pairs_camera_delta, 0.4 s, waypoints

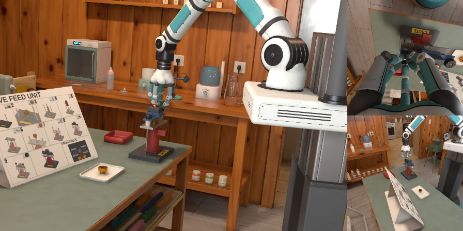R -53 -46 1848, -8 97 21, -91 1 -42, 16, tips 0 -16 146, 15 -5 147, 10 13 147, -9 13 146, -16 -5 148. Camera 565, 8 -97 -22

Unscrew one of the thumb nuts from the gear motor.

position x=+1 y=+5 z=+1 rotation rx=+3.8 ry=-42.9 rz=-9.4 grip=-1 thumb thumb_x=+0 thumb_y=+0 thumb_z=+0 index index_x=+4 index_y=-6 index_z=+3 middle middle_x=+0 middle_y=+0 middle_z=+0 ring ring_x=+0 ring_y=+0 ring_z=+0 little little_x=+4 little_y=+1 little_z=-2
